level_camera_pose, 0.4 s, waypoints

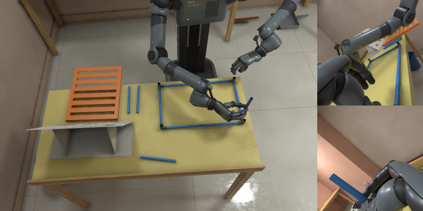R 330 1108 612, 98 6 17, 17 1 -99, 7, tips 16 31 124, 24 54 125, 6 55 124, -13 42 57. L 350 1170 885, -37 91 -21, 79 42 44, 35, tips 17 -21 123, 26 -72 124, 6 -72 125, -13 -40 67. Base. Camera 2051, -5 86 50, 100 6 0
R583777403598506517517501401007t500500500i500500500m500500500r500500500 L587793471463591479579542544035t500500500i500500500m500500500r500500500 B500500500

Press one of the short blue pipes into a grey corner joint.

R586782403598498519519500402000t503524491i499490496m500491495r500499500 Lr500500499
